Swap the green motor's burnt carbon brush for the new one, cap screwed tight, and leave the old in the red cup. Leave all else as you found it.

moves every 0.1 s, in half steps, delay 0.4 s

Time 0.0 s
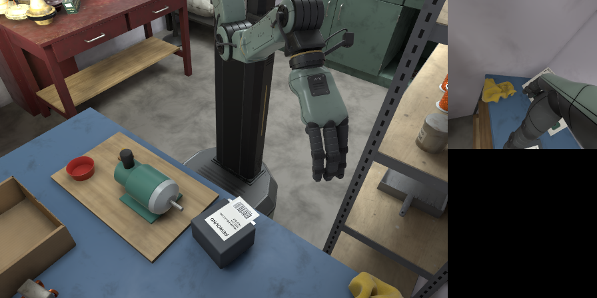C544 R549618377508599494515493401115t519487648i527625649m505626650r484626645e508609477

hold
B495500500
B484500500
B470500500
B461500500
B458500500
B462500500
B471500500
B486500500
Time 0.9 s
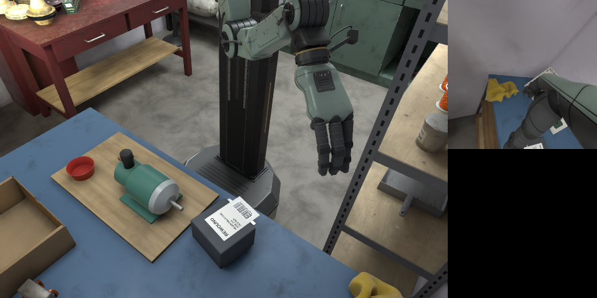C544 R554618384509599495515493401115t519487648i527625649m505626650r484626645e513609482

hold
hold
hold
hold
hold
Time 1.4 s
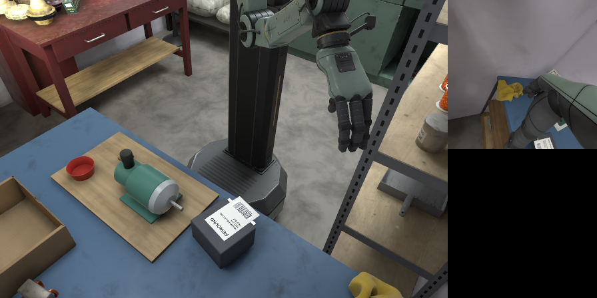C544 R565617396508599494515492401115t519487648i527625649m505626650r484626645e524609496

hold
hold
hold
hold
Ri501500500m501500500r500482501
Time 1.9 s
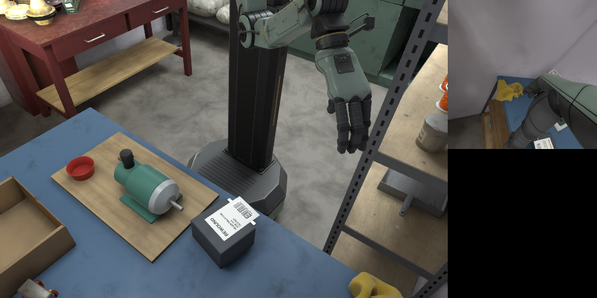C544 R565618396508599494515493401115t519487648i527625649m505626650r484626645e524609495

Ri503500500m502500500r500449490
Rm503500500r502427457
Rr503444438
Rr503476448
Rr501497475
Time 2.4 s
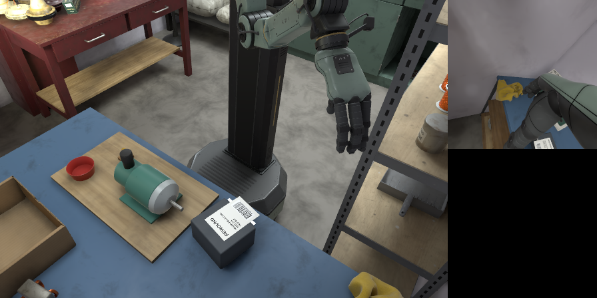C544 R565618395508599494515493401115t519487648i528625649m506626650r484615646e524609495

Rr500501492
Rt500501500i500496501m500499500
R486502502497506497500t500504501i500493501m500496500
R470504505493514492500t500507501i500490501m500492500
R447508511485526484500t500509501i501490500m500490500
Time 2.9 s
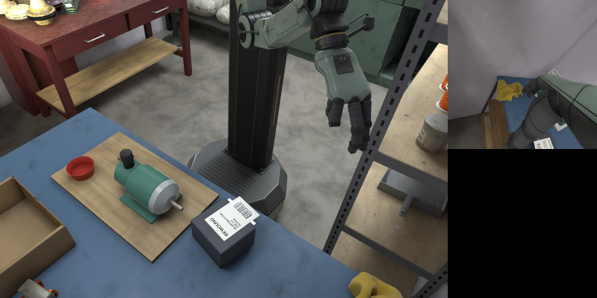C544 R565618395508599494515493401115t519487647i530625649m508626650r487548581e524609495

R423510514475536478500t500511500i501490499m500489500
R409514516470542477500t500511500i500490500m500489500
R403514518467544479500t500511500i500490500m500489500
R403516518464544483500t500511500i500494500m500489500
R406518519461544488500t500511500i500496500m500489500
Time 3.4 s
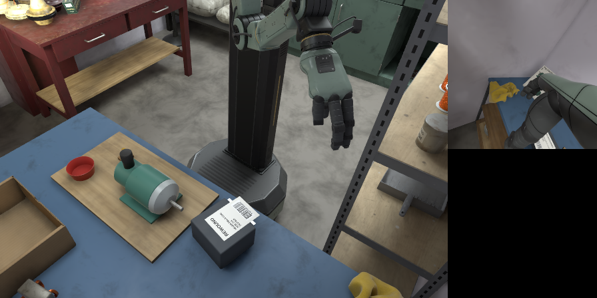C544 R556619396516597484499484401099t520496649i531612650m508616650r486549580e520614501

R406518519462542492500t500504500i500495500m500495500
R405518517467540493500t500503500m500496500
R402518514475540493500i500499500
R397518511485542492500t500511499i500496500m500494499r500500498
R395516510492544488500t500501500i500499500m500499500r500499500
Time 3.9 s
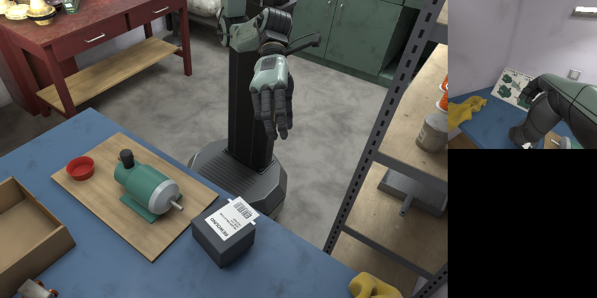C544 R530622399517582446456457421068t520513649i531601650m508599650r486549580e509625528

R390516509497544484500t500499500m500501500r500500501
R388516510505546482500i500501500
R390514507513548482500
R393516504525550480500
R394518500537550477500
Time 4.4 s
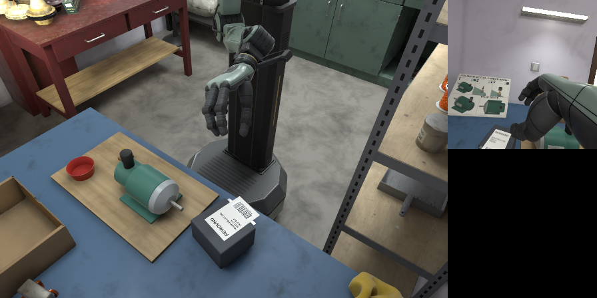C544 R501626402500571430426453452058t520518649i531596650m508595650r486548579e504627540

R396518499542548473500
R398518499543544471500
R398516499542540467500
R396516501542538465500
R401516504537532464500
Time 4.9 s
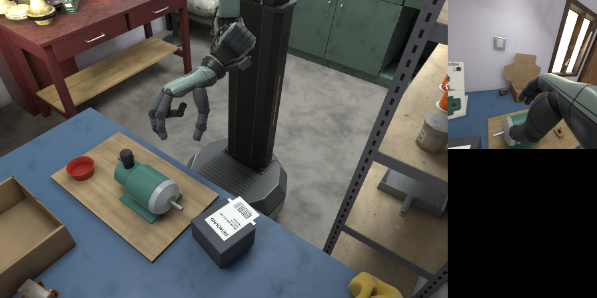C544 R470632404488586450404477483062t520515649i531596650m508597650r486549580e504625525

R409518502530526466500
R426518503523520472500
R453516503515514481500
R476510503508508491500
R492504500501502498500
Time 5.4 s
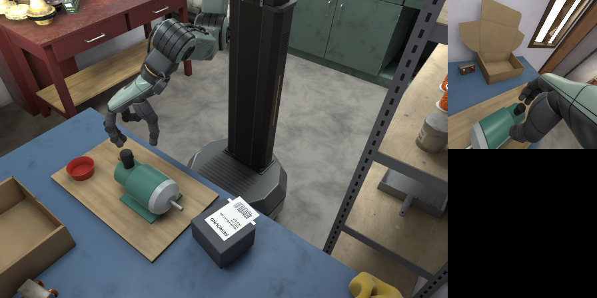C544 R443638406509599486402511516062t520515649i531596650m508597650r486549580e490610494

hold
R500500500
hold
hold
hold
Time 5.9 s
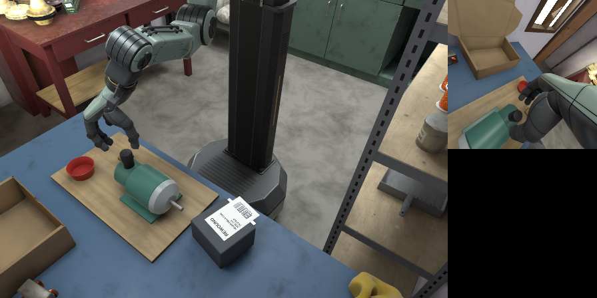C544 R435641407521598495406521526062t520515649i531596650m508597650r486549580e480601485

R501508504t500504500i500497500m500497500
R500516508t500506500i500495500m500495500
R501524512i500495500
R502530514t500504500i500495500m500495500
R501532512t500504500i500495500m500495500
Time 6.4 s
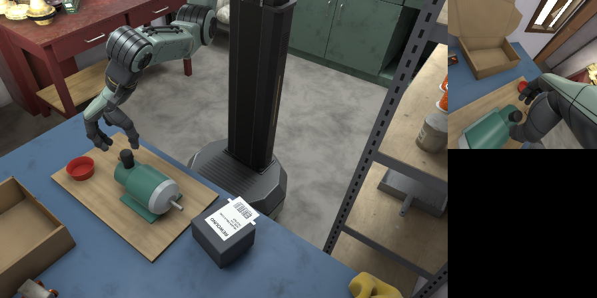C544 R435641407520598494406521526062t520515649i531596650m508597650r486549580e480601485

R500530506i500495500m500495500
R501528504t500504500i500495500m500495500
R501526502t500504500i500494500m500495500
R500516500t499504500i500494500m500495500
R500508500t499504500i500494500m500495500
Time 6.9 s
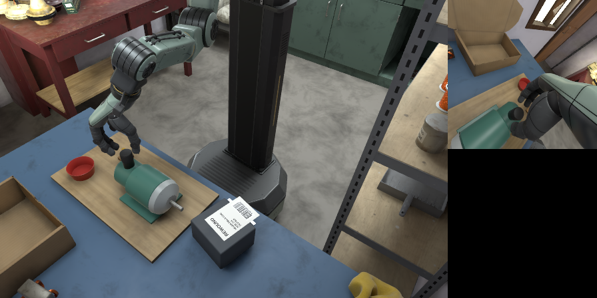C544 R435649410520598494406521526047t520523649i531588650m508589650r486549580e481604488

Rt500504500i500494500m500495500
R500500500500498500500t500505500i500494500m500495500
R500500500500496500500t500505500i500497500m500495500
R500500500500494500500t500505500i500500499m500501500
R502500499500486500500t500505499i499495499m500498499r500500499
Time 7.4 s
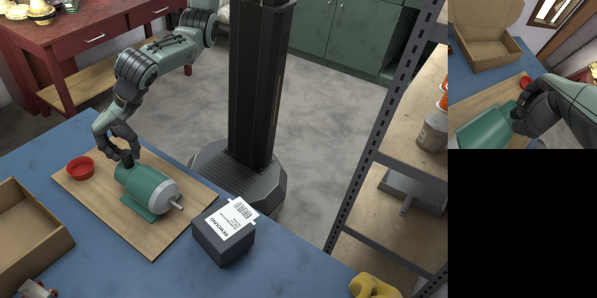C544 R435654410520598495406521526033t519528649i531579650m508581650r486549580e481605490

R502500499500478500500t501515496i499490497m500493497r500500497
R499500498500466500500t502523493i498485496m500487495r500500496
R499500498500454500500
R501498498500440500500t501517495i498490497m499492497r500500497
R501498498500428500500t501518495i498490497m499491497r500500497
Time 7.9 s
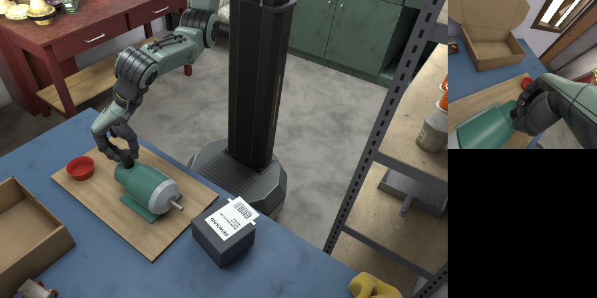C544 R435654410521598496404521517026t520533649i531577650m508579650r486549580e482606491

R501498498499426498500t501521493i498488496m499490496r500500497
R502498499498426499500t502525492i498486496m500488496r500501497
R502498499498426499500m500488495r500501497
R502498499499428498500r500501497
R502500499499428498500r500501497
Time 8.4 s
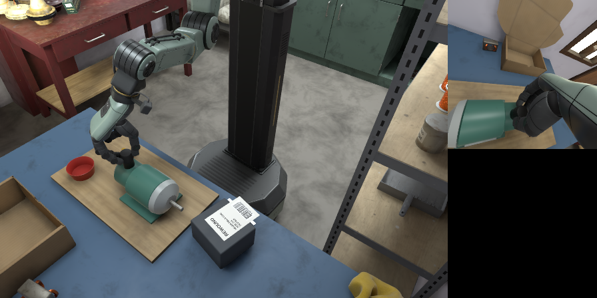C544 R435654410519598509409521465024t520533649i531576650m508577649r486549574e482610497

R502500499499426498500
R502498499499426498500r500501498
R502498499501428498500
R502498501501428498500
R502498501499426498500
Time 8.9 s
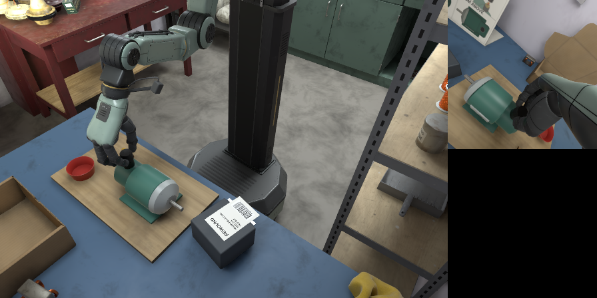C544 R435654410509598518454521413023t520533648i531575650m508577649r486550569e478612502

R501498502500426500500
R501498502502424499500
R501498502502424499500
R501498502502424499500
R501498502502422499500
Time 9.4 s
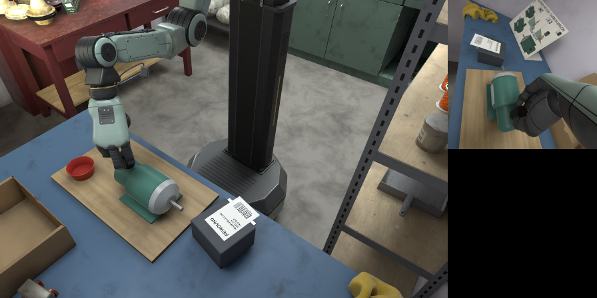C544 R436654410495598520522520405023t520533648i531575650m508577649r486551568e472609499

R499498502502422499500
R499498502502424499500
R499498502502424499500
R498498501502424499500
R498498501502422501500
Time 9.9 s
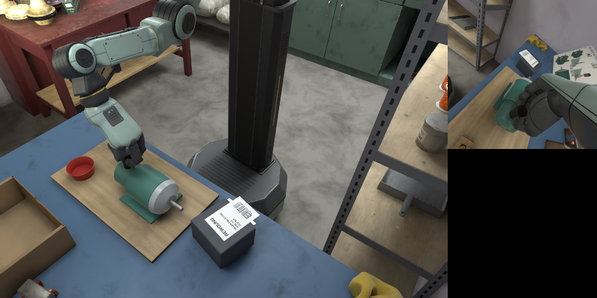C544 R436654410482598511581521445024t520533648i531575650m508577649r486551568e464599490

R498498501502422501500
R498498501501424502500
R498498501501428502500
R498498501501438502500
R498498499501454502500
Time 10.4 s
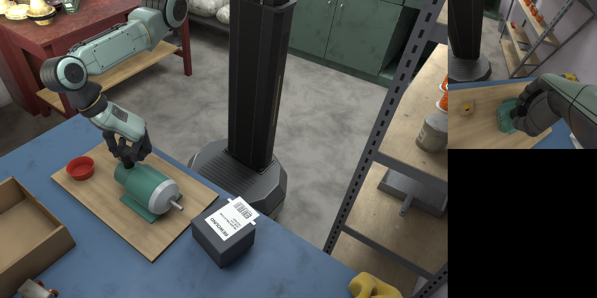C544 R436654410480598496597520515023t520533648i531575650m508577649r486551568e461585478

R498498499502470501500
R499498498501484502500t500524492i497486495r500501499
hold
R499498498501500502500
hold
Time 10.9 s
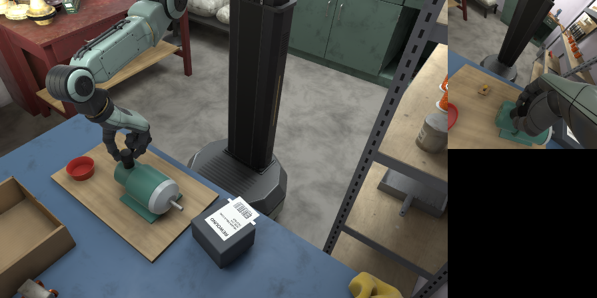C544 R435654411485598486573520565023t520533648i532575650m508577649r486551568e462576471

hold
hold
Rt500513497i499493498m500494498
R499498498499504502500t500499500i500499500m500499500
R501498498499506502500i500501500m500501500
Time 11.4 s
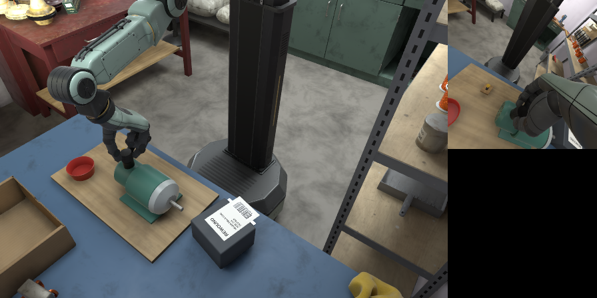C544 R435654411486598486570520569023t519533648i531575650m508577649r486552567e463575469

R501500498500508500500t500499500
R499500498500516500500i499501500m500501500
R499498498500526500500t500499500m500501500
R502500499500540500500t500496500i500504500m500505500r500500501
R502500499500554500500i500508499m500506500r500498505
R499500498500566500500i500508499m500504500r500499506
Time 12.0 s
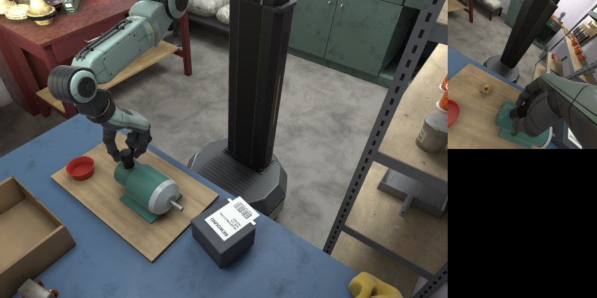C544 R436654410485598486572520566027t520531649i531577650m508578650r486552567e463575470

R499500498500576500500i500503500r500499506
R499500498500578500500r500499506
R499502498500578500500r500499505
R499500498498578501500r500498505
R499500498498578501500t500501500
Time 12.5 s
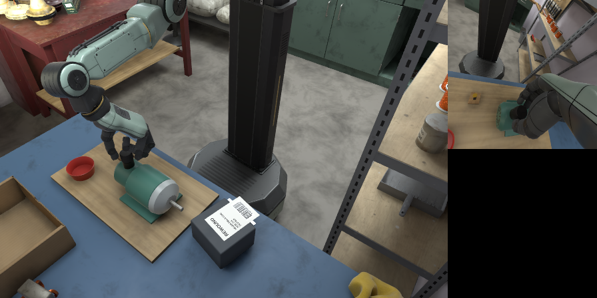C544 R436653410480598494593521529038t519528649i531585650m508584650r486551571e461581474

R499502498500578500500
R499502498500578500500
R498500499498578501500
R498500499498578501500
R498500499498576501500
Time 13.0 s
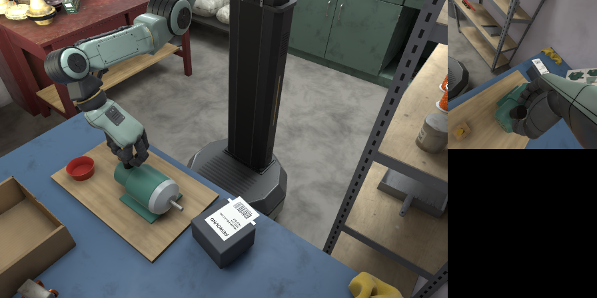C544 R435653410481598510587521456038t519527649i531585650m508584650r486548579e463595486

R498502499500574500500
R498502501500574500500
R498500501501574502500
R498500501501574502500
R498500501501574502500
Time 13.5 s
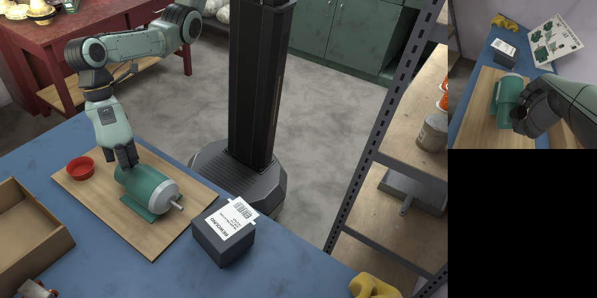C544 R435653410493598520533521408037t520528649i531585650m508584650r486548580e469606497

R498500501500572500500
R498502501500572500500
R498502501502572501500
R498500501502572501500
R499498502501574502500
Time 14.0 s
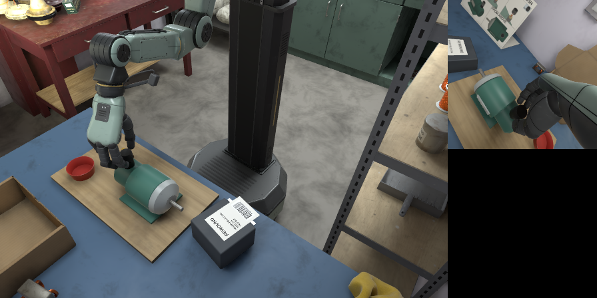C544 R435653410508598519464521409037t520528649i531585650m508584650r486548580e476612502

R499500502501574502500
R501502502502570499500
R501500502502562499500
R501498502502550501500
R501500502502532501500
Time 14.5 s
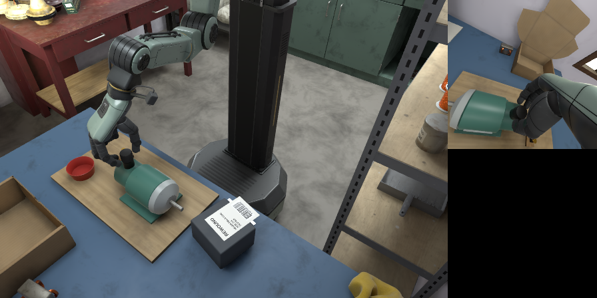C544 R435653410519598509413521455037t520528649i531585650m508584650r486548580e481612499

R500500500502516499500
R500500500500506500500
R500500500500502500500
hold
hold
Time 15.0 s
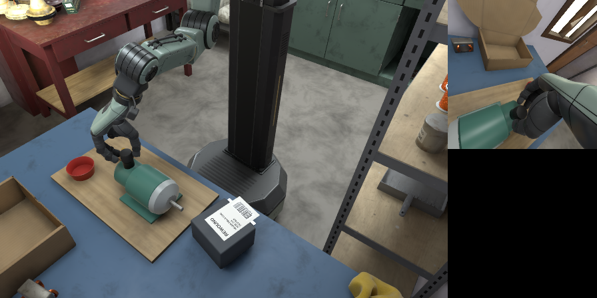C544 R435653410521598499402521505037t520528649i531585650m508584650r486548580e482608493

R500500500500498500500t500502500i500496500m500497500
R500500500500496500500t500505500i500494500m500495500
Ri500494500m500495500
R501500502500496500500t500504500i500494500m500495500
Rt500499500i500494500m500495500
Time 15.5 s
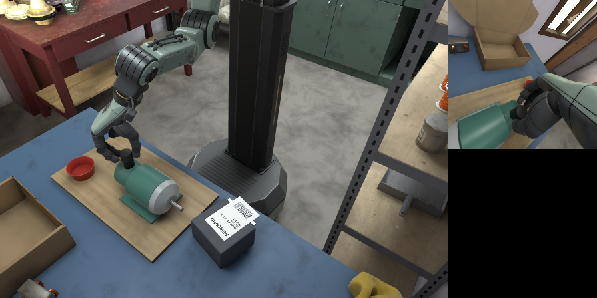C544 R435654410521598498403521508037t520528649i531584650m508584650r486548580e482608492

R500500500500496500500i499498500m500498500
R500500500500490500500t500507498i499496498m500498498r500500499
R502500499500484500500t501516496i499493497m500496497r500500497
R502500499500468500500t501521495i499490497m500493497r500500496
R501498498500452500500
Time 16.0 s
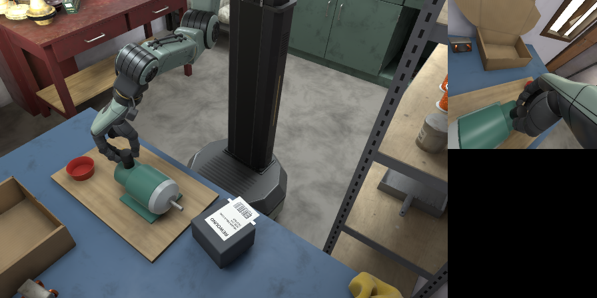C544 R435653410521598499402521505027t520531649i532577651m508578650r486548580e482608493

R501498498499440498500t501518495r500500497
R501500498499430498500t501514496i498491497r500500497
R501500498500428500500t501512497i498492498m500494498r500500497
R501500498499428498500t501514496i498491497m500493497r500501497
R504500499499426498500t501517495r500501497
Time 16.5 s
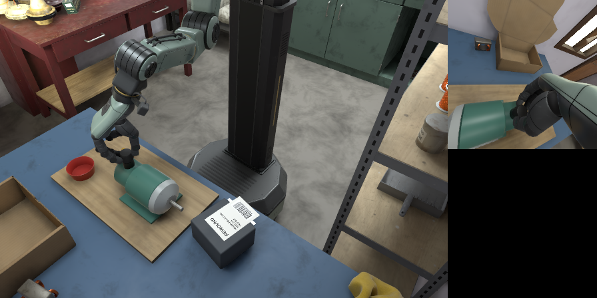C544 R435654410520598506405521475024t520534648i531577650m508578649r486548576e482610496

R504500499498426499500t501518495i499490497m500492497r500501497
R504498499499428498500r500501497
R504498499499428498500
R504500499499428498500
R504500501500428500500r500502499
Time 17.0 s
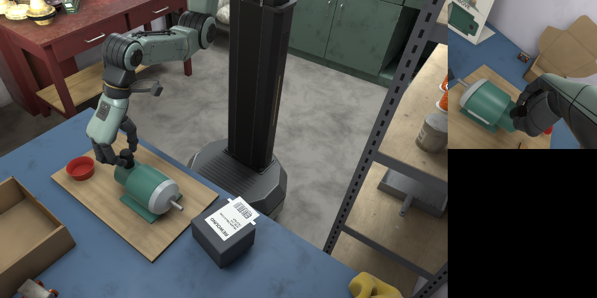C544 R435654410511598518445521419024t520534648i531577650m508578649r486549571e479612501

R504500501502426499500
R504500501501426498500
R502500501501428498500
R503498503500428500500
R503498503500428500500
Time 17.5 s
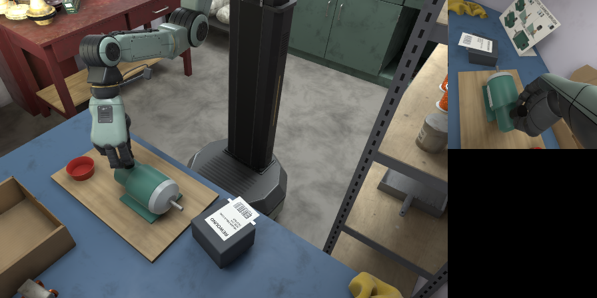C544 R435654410497598520510521403024t519534648i532576650m508578649r486551568e473610500

R503500503502428499500
R503500503502428499500
R501498504502426499500
R501498504502426499500
R501500504500428500500
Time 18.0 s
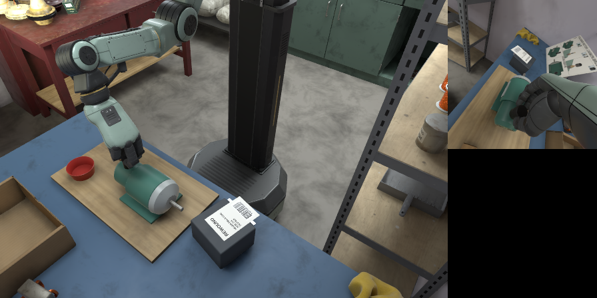C544 R436654410485598514571521433024t519534648i531576650m508577649r486552568e466601492

R501498504500428500500
R499498504502428501500
R499498504502428501500
R499498504501428502500
R499498504500436500500
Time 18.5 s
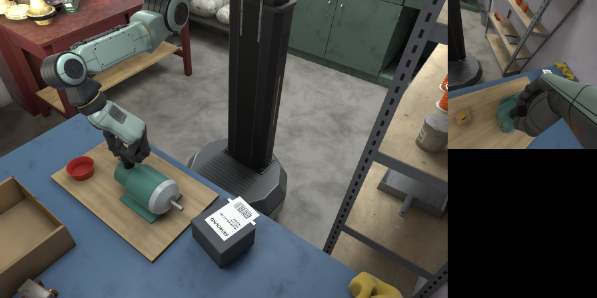C544 R436653410480598500598520496024t519534648i531576650m508577649r486552568e461589481

R499498502500446500500
R499498502501462502500
R501498502501480502500t503518495
R501498502501492502500t503516496i498492498m499494498
Rt503518495i498491498m499493498
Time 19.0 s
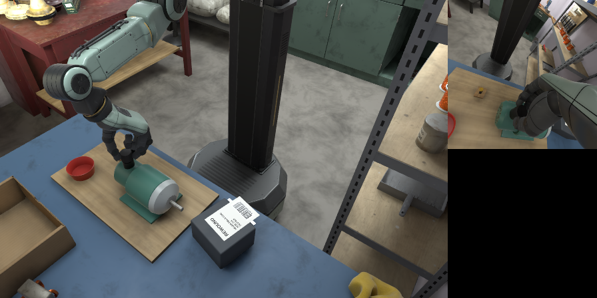C544 R436653410484598488579520557024t519534648i531576650m508577649r486552568e462577472

hold
Rt502519495
R501498502500500500500
hold
hold
hold
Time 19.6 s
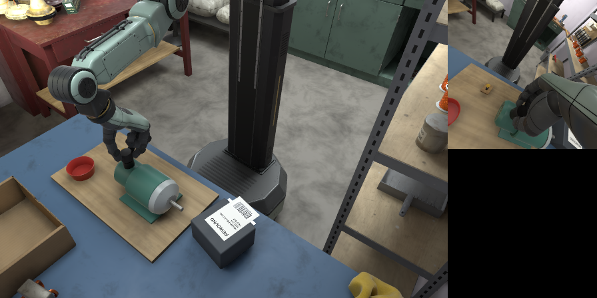C544 R436653411485598486570520569024t520533648i531576650m507577649r486552568e463576470

R500500500498504501500t501516496i499493498m500495498
R500500500498506501500t501507498i499497499m500498499
R500500500498506501500t500499500i500501500m500501500
R500500500500508500500
R500500500500516500500i500501500m500501500
R499500498500526500500t501500500i500501500m500501500
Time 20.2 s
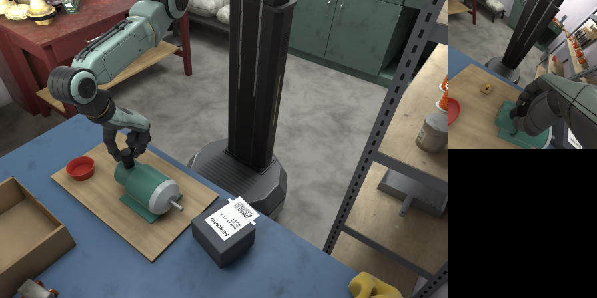C544 R436653411486598486570520569024t520533649i531576650m507576649r486552568e463575470

R499500498500540500500t501498500i500502500m500503500
R501498498498554501500t501495500i500507500m500506500r500499502
R501500498498568501500i500508500m500506500r500498506
R501502498500576500500t500499500i500505500m501504500r500499506
R499500498500578500500t499501500i500501500r500499507
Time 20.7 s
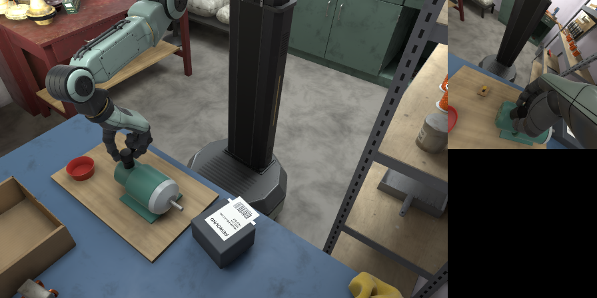C544 R436653411484598488578520559028t519531649i531578650m507578649r486552568e462576471

R499500498500578500500r500499506
R499500498498578501500r500498505
R499500496498578501500
R499502498498578501500
R499502498498578501500r500500501
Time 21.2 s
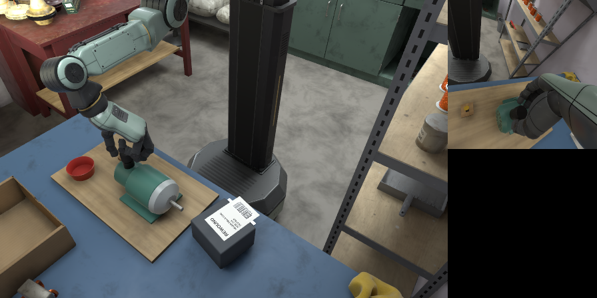C544 R436653410479598501598521499039t520527649i531585650m508585649r486550574e461586479

R498500499500578500500
R498500499500576500500
R498502499498576501500
R498500499498574501500
R498500499500574500500
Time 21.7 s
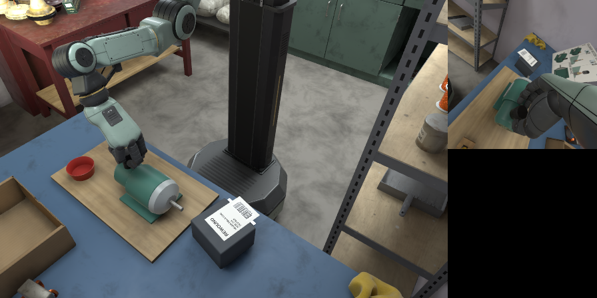C544 R436653410485598515570521432038t519528649i531585650m508585649r486548579e465600491

R498500499500574500500
R498502501501574502500
R498502501501574502500
R498500501501574502500
R499500502501574502500
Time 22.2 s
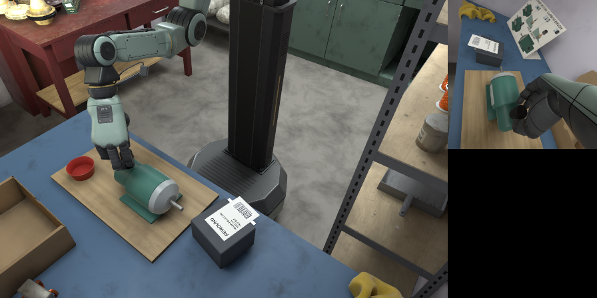C544 R435653410500598521505521402038t519528649i531585650m508585649r486548580e472609499

R499500502500574500500
R498500501502574499500
R499500502502574501500
R499500502502574501500
R501502502502570501500
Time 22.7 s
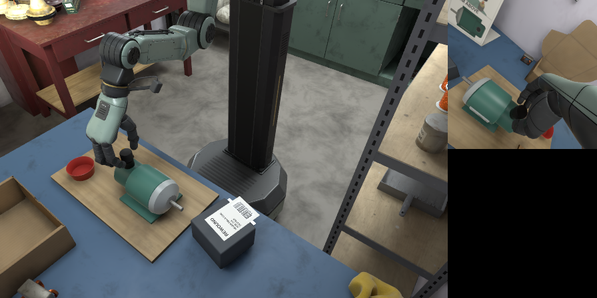C544 R435653410513598516439521424038t519528649i531585650m508585649r486548580e479613502

R501500502502560501500
R501500502502548499500
R501500502502530499500
R500500500502514499500
R500500500500506500500
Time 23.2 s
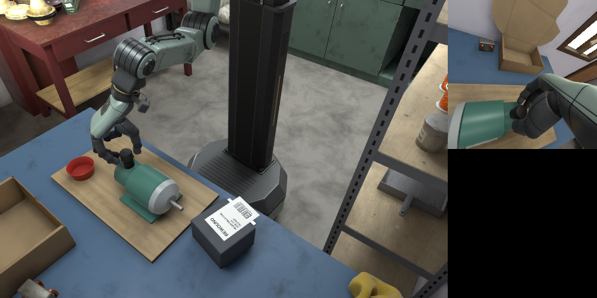C544 R435653410521598503404521482038t519528649i531585650m508585649r486548580e482610496

hold
hold
Rt500504500i500496500m500498501
R500500500500496500500t500506500i500494500m500496501
Ri500494500m500495500
